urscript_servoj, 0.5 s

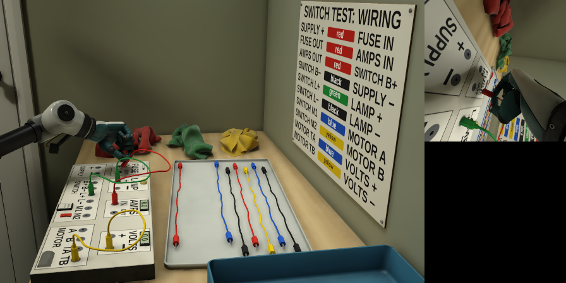R joints -7 27 111 -2 -46 -31, 470 -417 77, 40 -66 -63, 85 52 -1, 0, tips 17 36 106, 19 52 108, 7 45 63, -10 42 56, -22 42 50. Torso joints 348. Base. Camera -159 -1396 503, 66 69 -31, 72 -69 0
servoj([-0.1206, 0.4643, 1.9329, -0.0356, -0.8069, -0.5399])
rq_move(255)
set_thumb([0.017, 0.036, 0.106])
set_index([0.019, 0.052, 0.108])
set_middle([0.007, 0.045, 0.063])
set_ring([-0.010, 0.042, 0.056])
set_little([-0.022, 0.042, 0.050])
set_torso([0.348])
set_base([0.000, 0.000, 0.0000])

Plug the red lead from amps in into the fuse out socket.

servoj([-0.1252, 0.4511, 1.9175, -0.0390, -0.7920, -0.5439])
set_thumb([0.018, 0.042, 0.104])
set_index([0.020, 0.047, 0.105])
